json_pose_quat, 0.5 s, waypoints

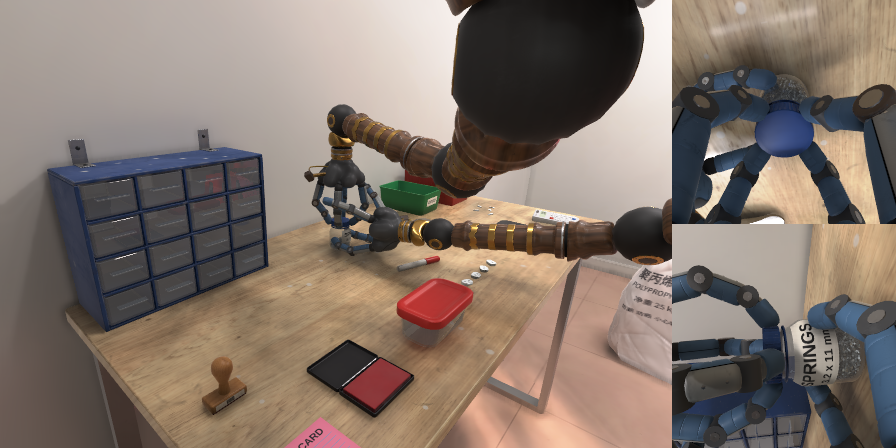R 843 329 69, 55 83 -11, -63 33 -70, 172, tips 0 -141 158, 47 -5 181, -5 50 183, -140 0 160. L 848 339 87, 1 1 -100, 18 98 1, 46, tips 0 33 177, 32 0 177, -1 -33 177, -33 1 177. Camera -226 409 457, 94 -5 -34, -5 -100 1
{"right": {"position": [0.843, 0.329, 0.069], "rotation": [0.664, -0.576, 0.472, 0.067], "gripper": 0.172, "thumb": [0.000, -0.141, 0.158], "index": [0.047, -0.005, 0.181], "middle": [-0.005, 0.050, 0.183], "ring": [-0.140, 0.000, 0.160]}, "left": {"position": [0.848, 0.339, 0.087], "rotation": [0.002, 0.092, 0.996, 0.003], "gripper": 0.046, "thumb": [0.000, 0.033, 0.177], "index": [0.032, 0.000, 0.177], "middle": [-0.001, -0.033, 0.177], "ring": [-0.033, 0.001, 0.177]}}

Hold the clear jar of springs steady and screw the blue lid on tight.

{"right": {"position": [0.843, 0.332, 0.069], "rotation": [0.663, -0.576, 0.473, 0.072], "gripper": 0.156, "index": [0.039, 0.002, 0.180], "middle": [0.002, 0.040, 0.180]}, "left": {"position": [0.846, 0.337, 0.083], "rotation": [-0.002, 0.146, 0.989, 0.001], "gripper": 0.031, "thumb": [-0.001, -0.002, 0.155], "index": [-0.013, 0.002, 0.145], "middle": [0.006, 0.016, 0.142], "ring": [0.014, -0.002, 0.146]}}
